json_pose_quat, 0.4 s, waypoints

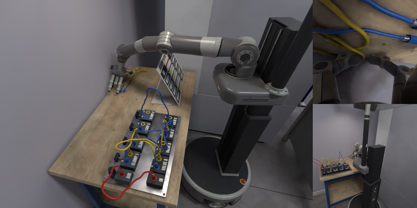R 833 -283 8, 36 16 -92, -12 99 12, 13, tips 0 -20 158, 30 123 158, 0 16 159, -30 124 157. Base. Camera 430 793 747, 6 -76 -65, -100 -6 -2
{"arm": {"position": [0.833, -0.283, 0.008], "rotation": [0.186, -0.048, 0.979, 0.071], "gripper": 0.013, "thumb": [0.000, -0.020, 0.158], "index": [0.030, 0.123, 0.158], "middle": [0.000, 0.016, 0.159], "ring": [-0.030, 0.124, 0.157]}, "base": [0.000, 0.000, 0.000]}

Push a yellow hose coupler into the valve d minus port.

{"arm": {"position": [0.833, -0.283, 0.004], "rotation": [0.187, -0.048, 0.979, 0.071], "gripper": 0.014, "thumb": [0.000, -0.020, 0.157], "index": [0.030, 0.125, 0.157], "middle": [0.000, 0.017, 0.159], "ring": [-0.030, 0.125, 0.157]}}
